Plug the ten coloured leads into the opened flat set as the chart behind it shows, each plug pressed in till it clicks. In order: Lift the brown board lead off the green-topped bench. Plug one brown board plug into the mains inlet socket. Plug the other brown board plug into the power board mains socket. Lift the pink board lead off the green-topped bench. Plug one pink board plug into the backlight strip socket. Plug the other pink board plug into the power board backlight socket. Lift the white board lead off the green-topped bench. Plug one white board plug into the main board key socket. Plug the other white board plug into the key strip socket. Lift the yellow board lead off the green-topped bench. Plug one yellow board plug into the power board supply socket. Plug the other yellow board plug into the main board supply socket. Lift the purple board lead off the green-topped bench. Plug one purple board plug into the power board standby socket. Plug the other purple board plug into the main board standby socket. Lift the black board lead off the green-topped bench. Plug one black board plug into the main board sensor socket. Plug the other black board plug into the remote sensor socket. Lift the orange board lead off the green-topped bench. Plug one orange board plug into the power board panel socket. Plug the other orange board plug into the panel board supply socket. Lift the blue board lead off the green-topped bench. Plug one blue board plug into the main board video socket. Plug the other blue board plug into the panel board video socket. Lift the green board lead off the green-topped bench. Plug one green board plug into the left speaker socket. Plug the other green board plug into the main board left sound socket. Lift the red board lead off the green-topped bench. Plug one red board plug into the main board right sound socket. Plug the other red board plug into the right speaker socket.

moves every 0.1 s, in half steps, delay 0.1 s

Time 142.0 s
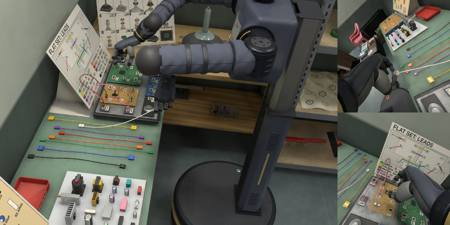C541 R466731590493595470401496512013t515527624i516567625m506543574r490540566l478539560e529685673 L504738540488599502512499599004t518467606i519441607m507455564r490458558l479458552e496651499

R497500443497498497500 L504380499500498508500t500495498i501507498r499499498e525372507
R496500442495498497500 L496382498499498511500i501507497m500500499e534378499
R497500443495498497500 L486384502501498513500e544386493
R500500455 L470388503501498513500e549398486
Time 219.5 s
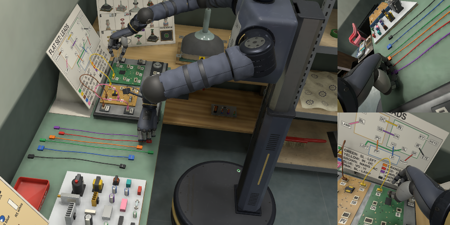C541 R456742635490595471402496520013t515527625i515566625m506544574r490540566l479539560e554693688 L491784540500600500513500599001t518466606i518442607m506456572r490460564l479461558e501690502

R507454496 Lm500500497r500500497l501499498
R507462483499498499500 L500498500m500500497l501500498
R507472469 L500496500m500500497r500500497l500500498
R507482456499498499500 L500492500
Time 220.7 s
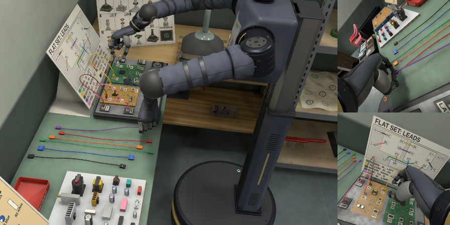C541 R461731607493595469401498516013t515527625i515566625m506544574r490540566l479539560e541697678 L491766539497600500513500599001t517466606i518443608m506456563r490458557l478459551e498678496

R508500434497496500500 L506384500501498510500r500498499e486408494
R508500434499498499500 L506380500501498510500e487382504
R508500434499498499500 L507380499501496510500e497372505
R507500432500496500500 L507382499501496510500e508378509
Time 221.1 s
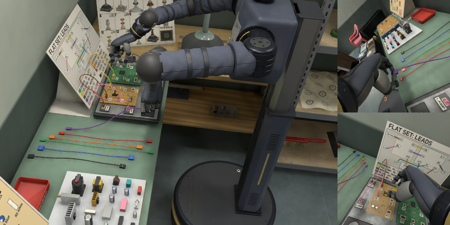C541 R462731592495594467401499513013t515527625i515566625m506544574r490540566l479539560e535701669 L492741539489599502512500599002t517466606i518443608m506455563r490457556l478459551e496654495

R507500432500496500500 L506382500501498510500e517382501
R507500432 L503382500501498510500e526388499
R508500437499498499500 L497382500499498511500e534390496
R507500448 L487384501501498513500e543396494
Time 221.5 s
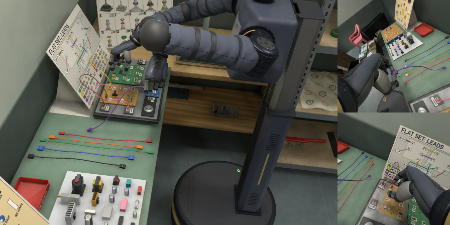C541 R464731577496594467401500511013t515527625i515566625m506544574r490540566l479539560e529703659 L492715539481598503510499599002t517466606i518443608m506455563r490457556l478459551e501630495

R505500463500498500500 L477386502501500513500e550402496
R503500479 L470386503501500516500e549418491
R502500487 L466388504501498516500e554420494
L463388504501498516500e555430496
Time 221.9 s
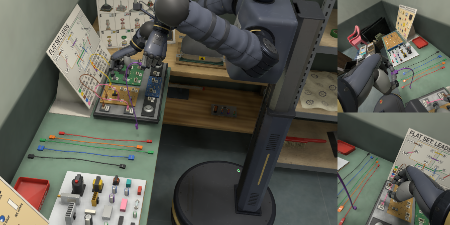C541 R465731570497594467400500510013t515527625i515566625m506544574r490540566l479539560e527704655 L487690540470595503510500600002t517466606i518443608m506455563r490457556l478459551e512610493

L463392504501500516500e555438496
L472412501501500513500e551446500
L480436502501500510500e537464502
L487460501501500507500e518484500
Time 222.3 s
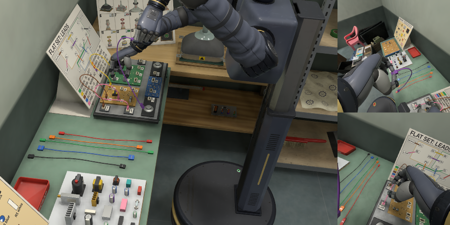C541 R465731570497594466400500510013t515527625i515566625m506544574r490540566l479539560e527704655 L480669540461592504509500600002t517466606i518443608m506455563r490457556l478459551e523599493

L492478500500500506500
L494490500
hold
hold
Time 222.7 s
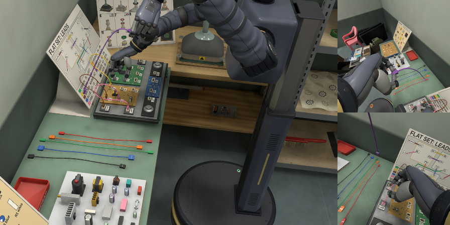C541 R465731570497594466400500510013t515527625i515566625m506544574r490540566l479539560e527704655 L478664540458591504509500600002t517466606i518443608m506455563r490457556l478459551e524598493

hold
hold
hold
hold
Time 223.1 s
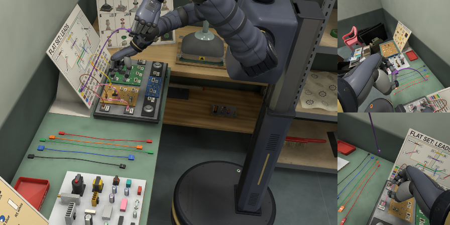C541 R465731570497594466400500510013t515527625i515566625m506544574r490540566l479539560e527704655 L478664540458591504510500600002t517466606i518443608m506455563r490457556l478459551e524598493

hold
hold
hold
hold
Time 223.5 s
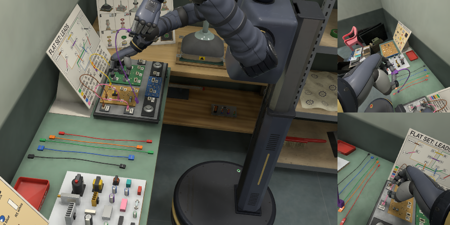C541 R465731570497594466400500510013t515527625i515566625m506544574r490540566l479539560e527704655 L478664540458591504510500600002t517466606i518443608m506455563r490457556l478459551e524598493

hold
hold
hold
hold
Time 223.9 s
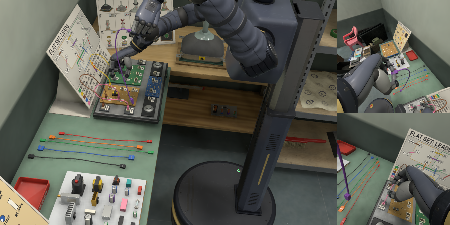C541 R465731570497594466400500510013t515527625i515566625m506544574r490540566l479539560e527704655 L478664540458591504510500600002t517466606i518443608m506455563r490457556l478459551e524598493

hold
hold
hold
hold
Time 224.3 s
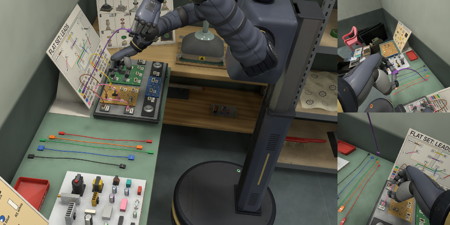C541 R465731570497594466400500510013t515527625i515566625m506544574r490540566l479539560e527704655 L478664540458591504510500600002t517466606i518443608m506455563r490457556l478459551e524598493

hold
hold
hold
hold
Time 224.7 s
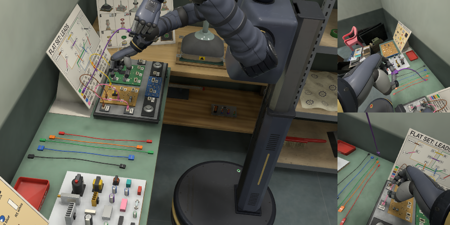C541 R465731570497594466400500510013t515527625i515566625m506544574r490540566l479539560e527704655 L478664540458591504510500600002t517466606i518443608m506455563r490457556l478459551e524598493

hold
hold
hold
hold
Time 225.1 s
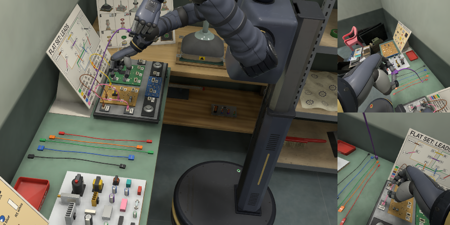C541 R465731570497594466400500510013t515527625i515566625m506544574r490540566l479539560e527704655 L478664540458591504510500600002t517466606i518443608m506455563r490457556l478459551e524598493

hold
hold
hold
hold
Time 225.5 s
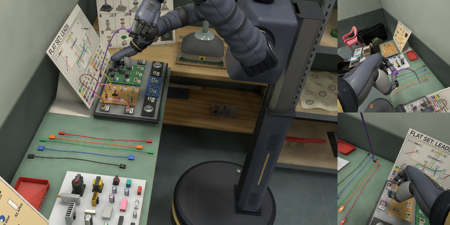C541 R465731570497594466400500510013t515527625i515566625m506544574r490540566l479539560e527704655 L478664540458591504510500600002t517466606i518443608m506455563r490457556l478459551e524598493

hold
hold
hold
hold
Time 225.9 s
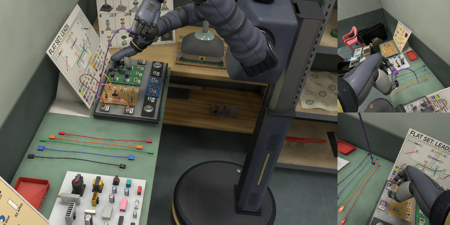C541 R465731570497594466400500510013t515527625i515566625m506544574r490540566l479539560e527704655 L478664540458591504510500600002t517466606i518443608m506455563r490457556l478459551e524598493

hold
hold
hold
hold
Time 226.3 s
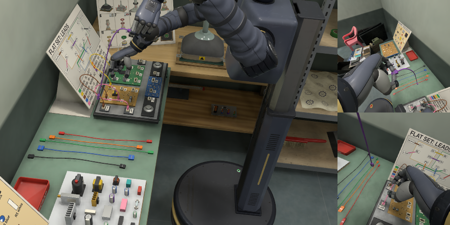C541 R465731570497594466400500510013t515527625i515566625m506544574r490540566l479539560e527704655 L478664540458591504510500600002t517466606i518443608m506455563r490457556l478459551e524598493

hold
hold
hold
hold
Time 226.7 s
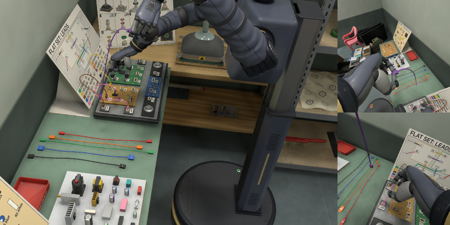C541 R465731570497594466400500510013t515527625i515566625m506544574r490540566l479539560e527704655 L478664540458591504510500600002t517466606i518443608m506455563r490457556l478459551e524598493

hold
hold
hold
hold
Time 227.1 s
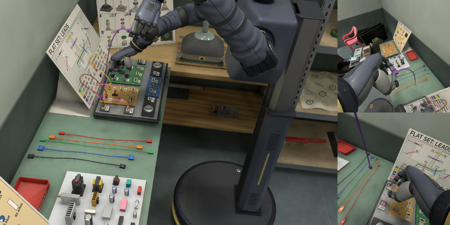C541 R465731570497594466400500510013t515527625i515566625m506544574r490540566l479539560e527704655 L478664540458591504510500600002t517466606i518443608m506455563r490457556l478459551e524598493

hold
hold
hold
hold
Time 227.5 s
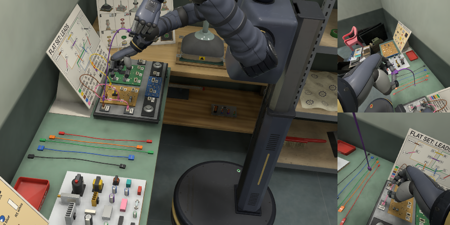C541 R465731570497594466400500510013t515527625i515566625m506544574r490540566l479539560e527704655 L478664540458591504510500600002t517466606i518443608m506455563r490457556l478459551e524598493

hold
hold
hold
hold
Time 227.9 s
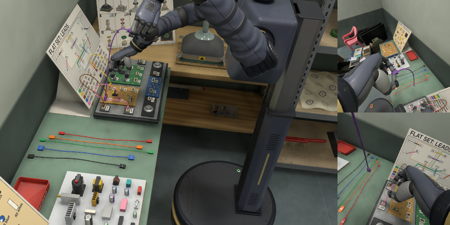C541 R465731570497594466400500510013t515527625i515566625m506544574r490540566l479539560e527704655 L478664540458591504510500600002t517466606i518443608m506455563r490457556l478459551e524598493

hold
hold
hold
hold
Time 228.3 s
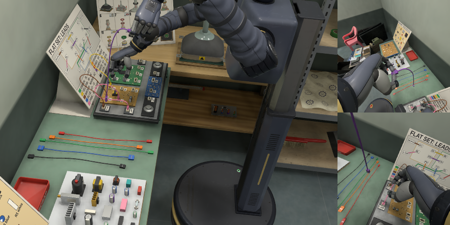C541 R465731570497594466400500510013t515527625i515566625m506544574r490540566l479539560e527704655 L478664540458591504510500600002t517466606i518443608m506455563r490457556l478459551e524598493

hold
hold
hold
hold
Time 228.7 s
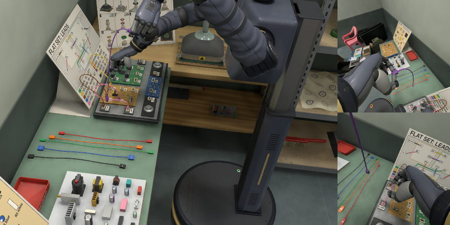C541 R465731570497594466400500510013t515527625i515566625m506544574r490540566l479539560e527704655 L478664540458591504510500600002t517466606i518443608m506455563r490457556l478459551e524598493

hold
hold
hold
hold
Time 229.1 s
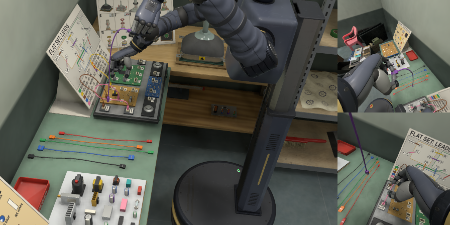C541 R465731570497594466400500510013t515527625i515566625m506544574r490540566l479539560e527704655 L478664540458591504510500600002t517466606i518443608m506455563r490457556l478459551e524598493

hold
hold
hold
hold
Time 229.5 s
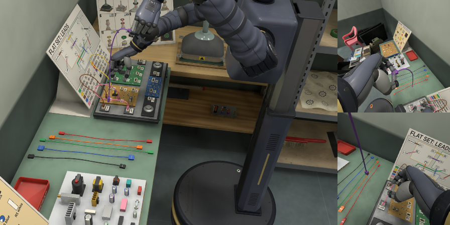C541 R465731570497594466400500510013t515527625i515566625m506544574r490540566l479539560e527704655 L478664540458591504510500600002t517466606i518443608m506455563r490457556l478459551e524598493

hold
hold
hold
hold
